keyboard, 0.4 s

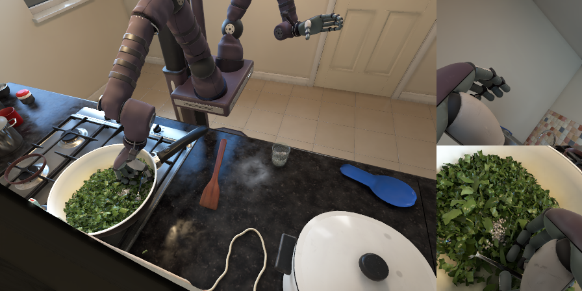R -297 614 407, 22 96 -20, -98 21 -4, 4, tips 16 27 121, 16 58 123, 7 35 79, -9 32 70, -22 32 63. L 407 407 997, 10 -9 -99, -90 41 -12, 114, tips 15 24 137, 21 -109 141, 4 -109 141, -13 -110 136, -28 -111 118. Camera 1587, -5 74 67, 100 7 0

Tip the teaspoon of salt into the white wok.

R> d1 f5 s1
